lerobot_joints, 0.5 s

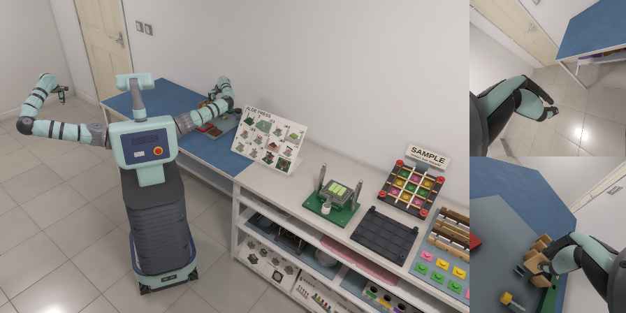R joints 63 90 -49 64 141 -74 -26, 576 -526 117, 0 0 -100, 85 52 0, 3, tips 13 32 105, 20 47 106, 5 47 105. L joints 102 115 -60 112 131 -89 48, 454 398 314, 0 0 -100, -100 9 0, 1, tips 13 -29 104, 13 -49 105, 6 -37 62. Torso joints 159. Base. Camera -1457 45 1240, 74 -28 -61, -33 -94 3
{"right_j1.pos": 63.3, "right_j2.pos": 89.5, "right_j3.pos": -48.8, "right_j4.pos": 64.0, "right_j5.pos": 141.4, "right_j6.pos": -73.6, "right_j7.pos": -25.8, "right_grip.pos": 4, "right_thumb_x.pos": 12.6, "right_thumb_y.pos": 31.9, "right_thumb_z.pos": 104.6, "right_index_x.pos": 20.2, "right_index_y.pos": 47.3, "right_index_z.pos": 105.6, "right_middle_x.pos": 5.3, "right_middle_y.pos": 47.4, "right_middle_z.pos": 105.4, "left_j1.pos": 102.2, "left_j2.pos": 115.3, "left_j3.pos": -60.2, "left_j4.pos": 112.0, "left_j5.pos": 131.1, "left_j6.pos": -89.5, "left_j7.pos": 47.9, "left_grip.pos": 1, "left_thumb_x.pos": 12.7, "left_thumb_y.pos": -29.3, "left_thumb_z.pos": 104.2, "left_index_x.pos": 13.4, "left_index_y.pos": -49.2, "left_index_z.pos": 105.1, "left_middle_x.pos": 5.5, "left_middle_y.pos": -36.8, "left_middle_z.pos": 62.2, "t1.pos": 159.0, "forward.pos": 0.0, "left.pos": 0.0, "turn_left.pos": 0.0}

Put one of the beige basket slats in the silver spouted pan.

{"right_j1.pos": 69.7, "right_j2.pos": 98.2, "right_j3.pos": -46.5, "right_j4.pos": 65.0, "right_j5.pos": 143.5, "right_j6.pos": -83.4, "right_j7.pos": -12.7, "right_grip.pos": 0, "right_thumb_x.pos": 14.5, "right_thumb_y.pos": 48.4, "right_thumb_z.pos": 98.3, "right_index_x.pos": 18.2, "right_index_y.pos": 39.3, "right_index_z.pos": 102.6, "right_middle_x.pos": 4.6, "right_middle_y.pos": 38.9, "right_middle_z.pos": 101.4, "left_j1.pos": 102.2, "left_j2.pos": 115.3, "left_j3.pos": -60.2, "left_j4.pos": 112.0, "left_j5.pos": 131.1, "left_j6.pos": -89.4, "left_j7.pos": 47.9, "left_grip.pos": 1, "left_thumb_x.pos": 12.8, "left_thumb_y.pos": -29.3, "left_thumb_z.pos": 104.2, "left_index_x.pos": 13.0, "left_index_y.pos": -48.8, "left_index_z.pos": 105.2, "left_middle_x.pos": 5.5, "left_middle_y.pos": -36.8, "left_middle_z.pos": 62.3, "t1.pos": 159.1, "forward.pos": 0.1, "left.pos": 0.1, "turn_left.pos": 0.0}
